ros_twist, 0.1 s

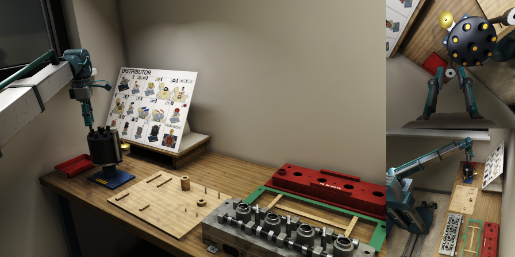R 452 -703 228, 0 0 -100, -72 69 0, 30. Base. Camera -609 -66 587, 62 -71 -34, -77 -63 -8

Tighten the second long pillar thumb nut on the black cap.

twist: {linear: {x: 0.000, y: 0.000, z: 0.000}, angular: {x: 0.00, y: 0.00, z: 2.26}}
gripper: {position: 0.030}
cmd_vel: {linear: {x: 0.000, y: 0.000}, angular: {z: 0.00}}
